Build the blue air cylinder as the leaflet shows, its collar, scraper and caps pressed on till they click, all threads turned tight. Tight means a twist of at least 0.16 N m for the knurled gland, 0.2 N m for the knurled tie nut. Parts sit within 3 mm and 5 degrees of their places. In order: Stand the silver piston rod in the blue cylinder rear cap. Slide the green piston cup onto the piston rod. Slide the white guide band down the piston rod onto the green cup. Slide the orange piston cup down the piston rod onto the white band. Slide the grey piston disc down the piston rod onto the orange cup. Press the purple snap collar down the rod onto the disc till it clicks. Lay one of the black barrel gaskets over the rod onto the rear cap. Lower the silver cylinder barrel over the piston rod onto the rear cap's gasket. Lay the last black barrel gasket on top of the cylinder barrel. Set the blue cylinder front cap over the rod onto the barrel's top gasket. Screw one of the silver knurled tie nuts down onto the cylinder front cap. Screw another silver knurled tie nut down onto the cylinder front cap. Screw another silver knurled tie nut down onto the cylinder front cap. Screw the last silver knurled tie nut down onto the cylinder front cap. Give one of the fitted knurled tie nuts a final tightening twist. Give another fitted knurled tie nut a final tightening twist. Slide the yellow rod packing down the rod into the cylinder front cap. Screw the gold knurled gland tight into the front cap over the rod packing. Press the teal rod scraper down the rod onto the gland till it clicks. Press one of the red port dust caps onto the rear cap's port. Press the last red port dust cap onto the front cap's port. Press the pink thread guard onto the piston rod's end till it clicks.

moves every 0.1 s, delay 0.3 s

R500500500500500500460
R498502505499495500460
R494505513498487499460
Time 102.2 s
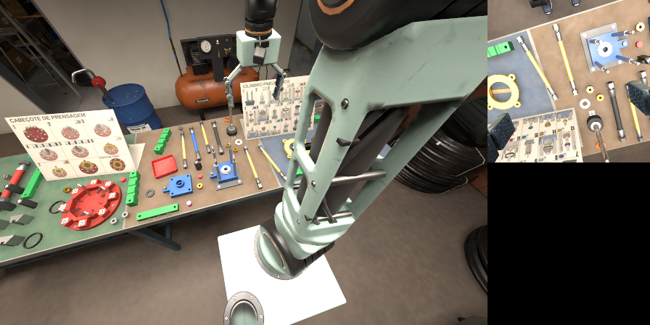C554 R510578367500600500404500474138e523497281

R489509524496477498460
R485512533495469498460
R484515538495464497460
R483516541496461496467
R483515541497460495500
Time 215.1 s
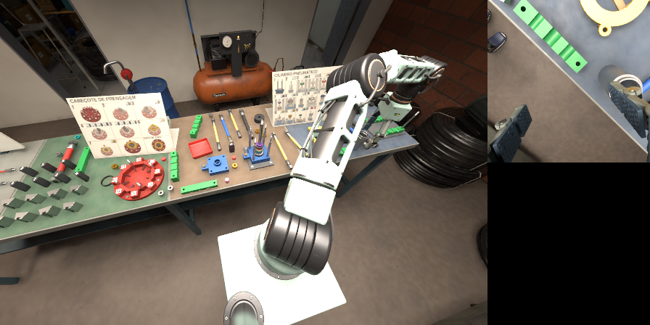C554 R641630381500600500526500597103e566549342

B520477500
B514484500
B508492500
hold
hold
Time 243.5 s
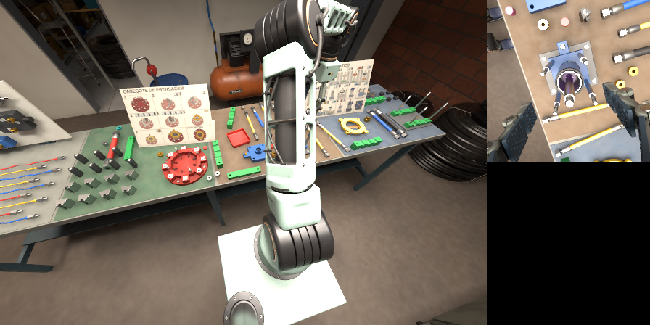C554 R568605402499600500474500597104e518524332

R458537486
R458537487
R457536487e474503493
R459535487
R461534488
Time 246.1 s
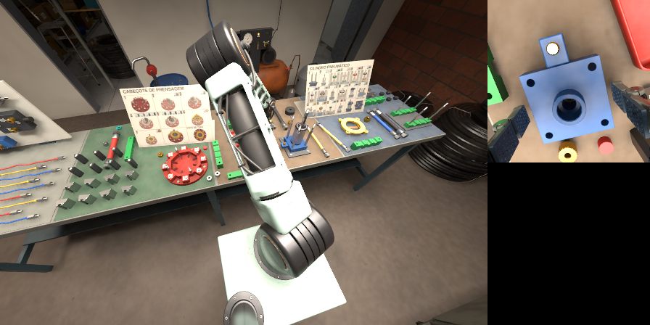C554 R520666387500600500474500597107e490535332

R500500500
hold
R500500500500500500477
hold
hold
hold
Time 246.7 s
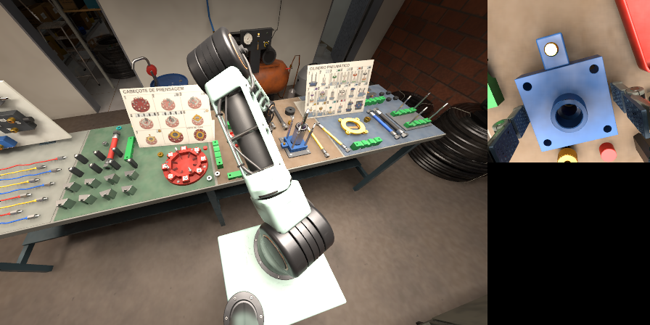C554 R520667387500600501474499597107e490536332

hold
hold
hold
hold
hold
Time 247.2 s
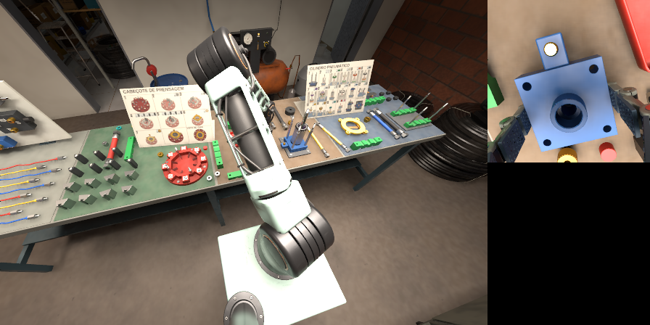C554 R520667387500600501474499597096e490536332

hold
R500489500
R500476501500499500500
R502459504500495500500
R505448506500488500500
R510447511500476500500
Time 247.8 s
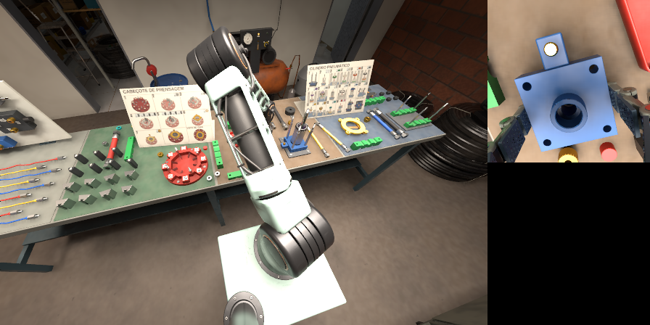C554 R520665386500600500474500597096e490533330

R514451515500464501500
R517454518500459501500
R518455518500458500500e523487496
R517456518501458500500e521490497
R516456518500457501500
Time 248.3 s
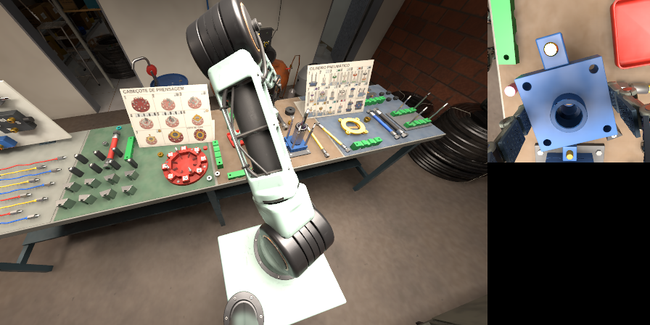C554 R525640392499600500436500577096e499522323

R517457517500458501500
R517459516501458500500
R518461514501458500500
R520466511500458500500
R523472508500457501500
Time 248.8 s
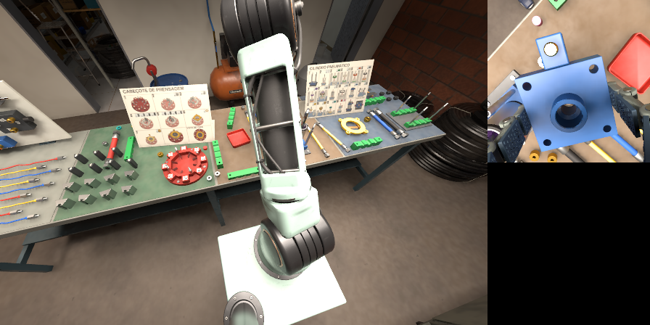C554 R534617401499600499400500508096e511517322

R524478504500459501500
R525483500501459500500
R527488497501458500500e515498498
R530493494501457500500
R530497492500459500500
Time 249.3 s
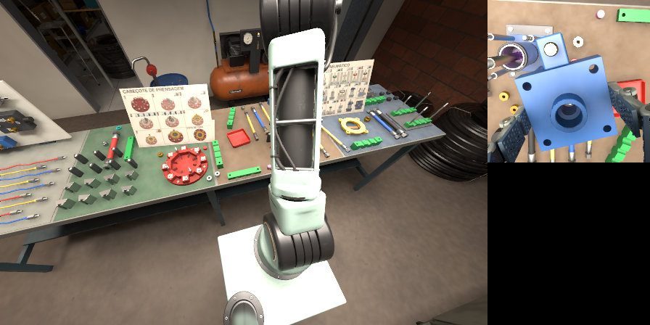C554 R546602405500600499425499434096e523516323

R528498491500462500500
R527498492500464500500
R522498494500470500500
R517498495500476499500
R511498496500484499500
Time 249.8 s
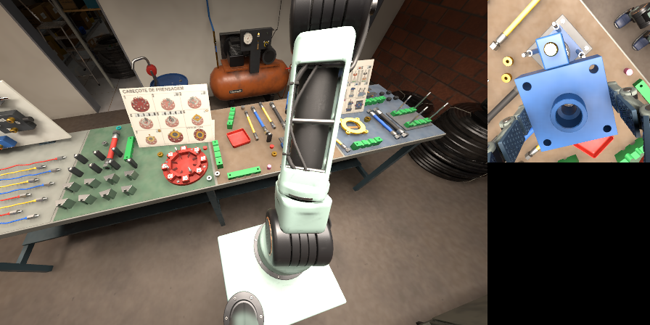C554 R562600402500600500491500400096e532515322

R507497497501490500500
R503497499501495500500
R501498499500498500500
hold
hold
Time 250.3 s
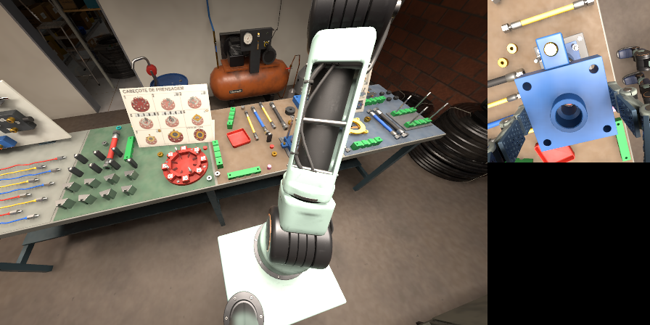C554 R569600400500600500525500403096e536514320

R505503504
R510508508
R509513507
R505515503501500499500
R501515500
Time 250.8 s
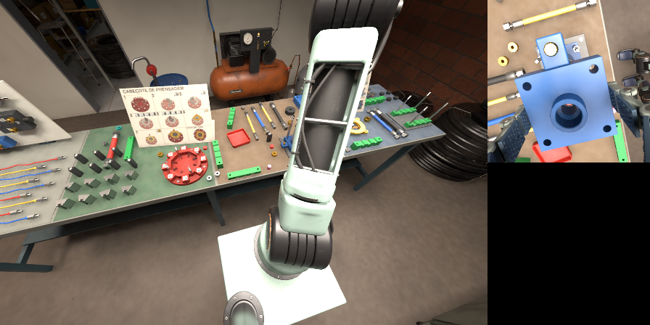C554 R571602401500600500526500403096e537516323

R499516499
R500520500
R500522500
R500517499
R499512499
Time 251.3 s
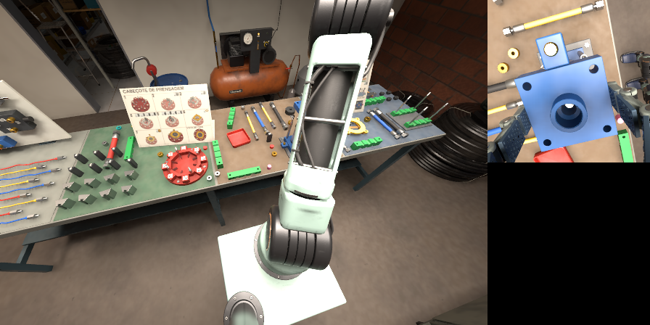C554 R572611403501600500526500403096e538519326

R499509500
R500510500
R500511500
R500513499e498505506
R500511499e497504506
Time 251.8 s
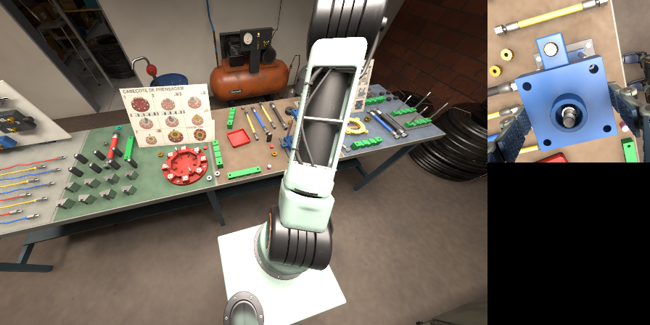C554 R573621403501600500526500403096e538521328

R499507500
R500502499
hold
hold
hold
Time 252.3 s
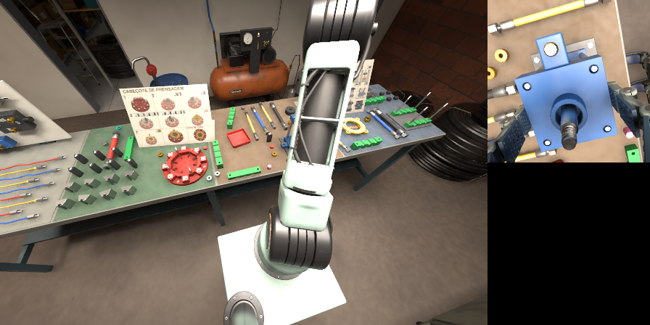C554 R573627403501600500526500403096e538523330

hold
hold
R500497500
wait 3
R500501500
R500505500
R500506500
R500504499
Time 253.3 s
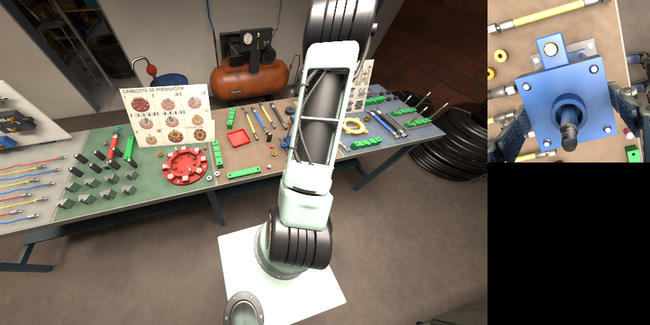C554 R573627403501600500526500403096e538523330

hold
hold
R500498500
hold
hold
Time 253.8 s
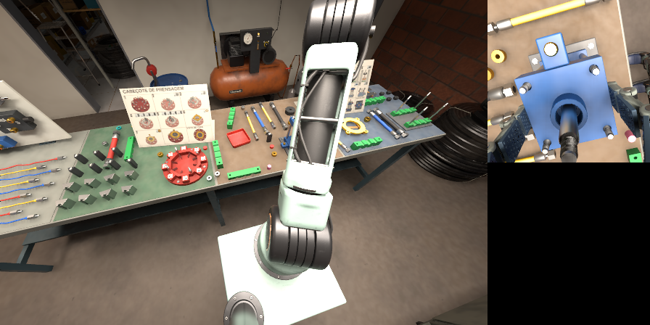C554 R573630403501600500526500403096e538523331

hold
R500499500500500500510
R500499500500500500508
hold
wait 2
R500501499
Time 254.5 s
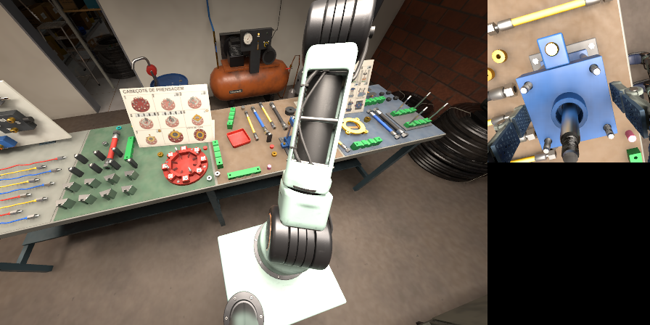C554 R573630403501600501526500403104e538524331

hold
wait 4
R500501500
hold
hold
hold
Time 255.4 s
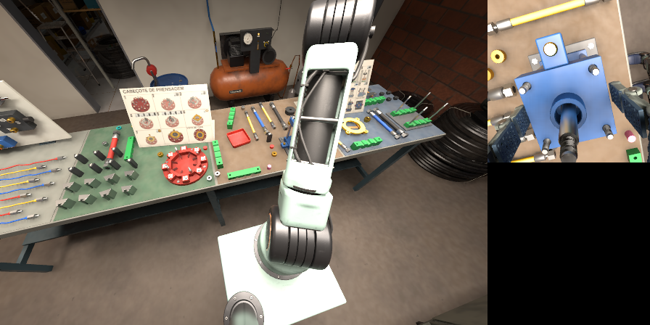C554 R573630403501600500526500403104e538524331

R500488500
R500475500
R500461500
R498454500500500500466
R493452497
R484459492
